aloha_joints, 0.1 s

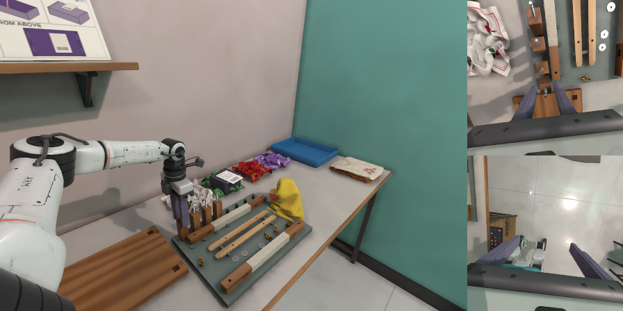R joints 135 32 -105 93 -52 98 -122, 416 -145 416, 0 0 -100, 0 -100 0, 128. L joints 112 82 -129 71 -81 75 -13, 385 632 105, 0 0 -100, 1 -100 0, 42. Torso joints 386. Base. Head 49 24. Camera 131 69 609, 60 69 -41, 75 -66 0
[1.959, 1.436, -2.256, 1.242, -1.421, 1.305, -0.225, 0.33, 2.355, 0.555, -1.840, 1.617, -0.911, 1.714, -2.123, 1.00, 0.386, 0.000, 0.000, 0.000, 0.849, 0.421]

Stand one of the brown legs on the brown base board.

[1.803, 1.433, -2.140, 1.229, -1.422, 1.262, -0.228, 0.33, 2.354, 0.556, -1.843, 1.620, -0.911, 1.710, -2.123, 1.00, 0.387, 0.000, 0.000, 0.000, 0.849, 0.421]
